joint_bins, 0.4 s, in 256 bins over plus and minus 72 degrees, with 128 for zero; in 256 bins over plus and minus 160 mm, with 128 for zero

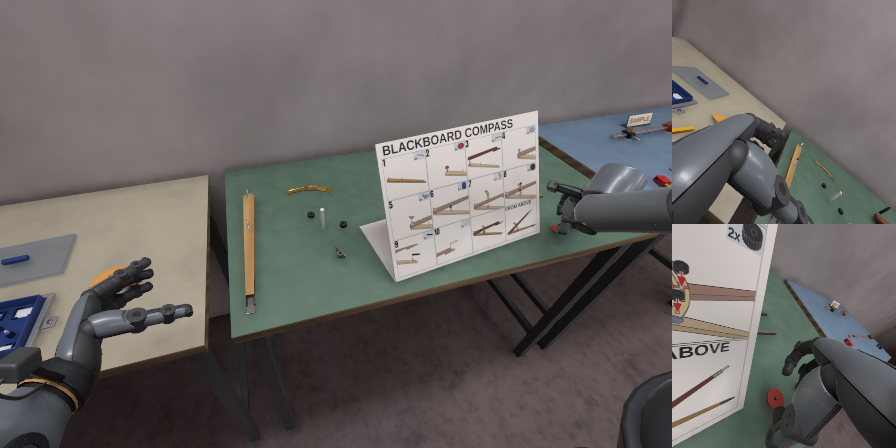R joints 72 90 -121 73 67 -20 79, 533 -719 35, 3 -2 -100, 65 -76 3, 25, tips 17 18 108, 27 75 109, 6 44 75, -13 40 67. L joints -29 25 9 143 -136 40 -110, 448 152 197, 53 -80 -29, -82 -57 7, 96, tips 17 13 122, 29 -106 123, 6 -107 125, -18 -107 121. Torso joints 617. Base. Head -15 44. Camera 130 -22 577, 70 -19 -69, -26 -96 0

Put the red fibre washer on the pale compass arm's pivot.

121 123 129 123 124 133 135 49 128 130 128 128 125 128 128 128 128 128 128 128 128 128 128 128 128 128 128 255 128 128 128 128 128 128 128 128 128 128 128 128 128 128 128 128 128 128
